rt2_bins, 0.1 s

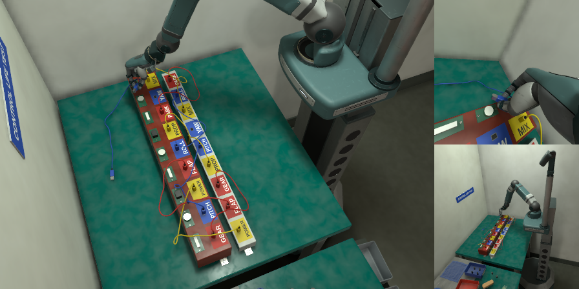R 577 -284 136, 18 16 -97, 65 -76 0, 1, tips 16 36 124, 16 58 125, 6 45 62. Base. Camera 689 729 1226, -21 -51 -83, -92 38 0

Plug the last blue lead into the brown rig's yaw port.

0 111 129 124 128 128 124 255 128 128 128 128 128 128 128 128 128 128 128 128
